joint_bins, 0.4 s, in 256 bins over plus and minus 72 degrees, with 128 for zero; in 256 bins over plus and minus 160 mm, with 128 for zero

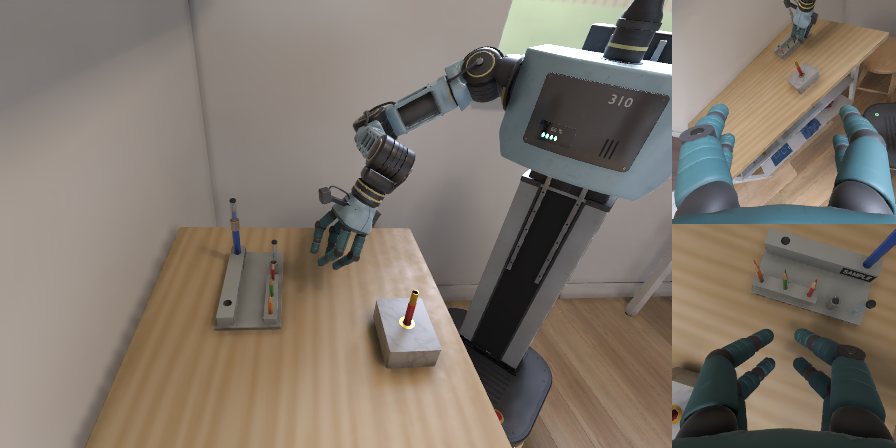R joints 35 46 -42 111 -150 91 -24, 533 -265 97, 45 -19 -87, -41 -91 -1, 21, tips 18 -18 131, 19 19 131, -19 18 131, -19 -18 131. L joints 10 42 27 131 -85 96 -143, 407 237 320, 42 -70 -57, -88 -19 -43, 112, tips 19 66 131, 19 -66 131, -19 -66 131, -19 66 131. Torso joints 662. Base. Camera 957 97 551, -64 -52 -56, -67 74 8

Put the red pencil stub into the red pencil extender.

143 123 122 101 128 126 136 48 128 128 128 128 128 128 128 128 128 128 128 128 128 128 128 128 128 128 128 255 128 128 128 128 128 128 128 128 128 128 128 128 128 128 128 128
